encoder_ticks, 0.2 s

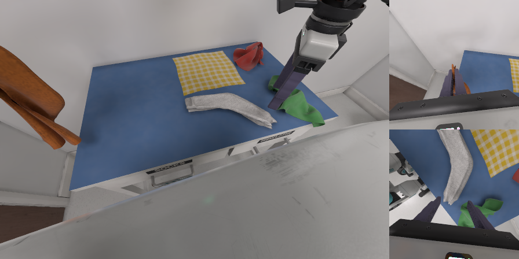R joints 110 79 -88 123 -74 105 2, 336 -344 862, 0 1 -100, 71 -71 0, 84. L joints 153 45 -110 124 93 -91 -91, 451 230 1056, 70 24 -68, 32 -95 0, 6. Torso joints 183. Base. Head -19 58. Camera 135 -22 1137, 50 -17 -85, -32 -95 0
3296,2945,1048,3450,1201,3248,2066,84,3787,2563,801,3457,3102,1017,1015,6,183,0,0,2048,1835,2709

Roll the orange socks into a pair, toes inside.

3296,2945,1048,3450,1201,3248,2065,84,3763,2550,796,3494,3078,1031,1064,7,183,0,0,2048,1835,2709
